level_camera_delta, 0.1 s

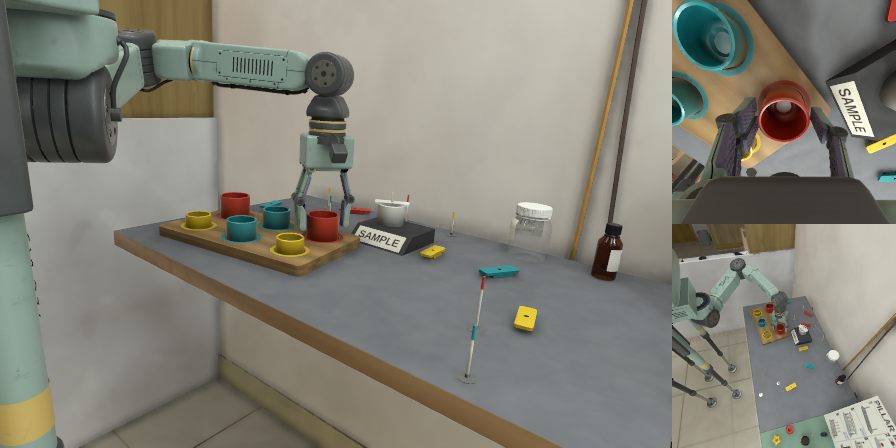R -11 219 807, 0 100 0, 96 0 28, 68. Base. Camera 273, 2 27 96, 100 -6 0

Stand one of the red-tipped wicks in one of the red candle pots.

R500495500500500500500 B500500500
